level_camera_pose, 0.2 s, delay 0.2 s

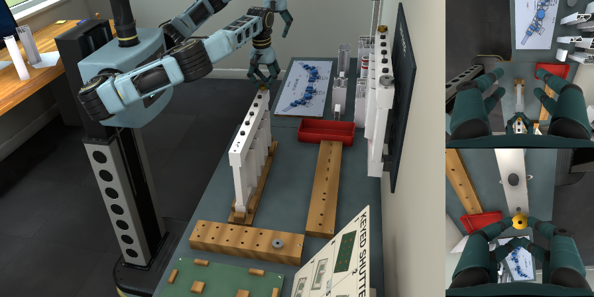R 84 578 1241, 3 100 7, -91 0 42, 18, tips 19 -17 131, 19 18 131, -19 6 126, -19 -6 126. L 148 484 1459, 0 100 -1, 96 -1 -29, 50, tips 18 33 131, 19 -33 131, -19 -33 131, -19 33 131. Base. Camera 834, -6 56 83, 99 10 0
R521645560503600507409500542018t500500500i500500500m500500500r500500500 L537621615500600499596499471050t500500500i500500500m500500500r500500500 B500500500

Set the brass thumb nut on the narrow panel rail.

R522645559505600506423500564004t500515495i500476490m500490495r500510495 L537621615501600500596499471049
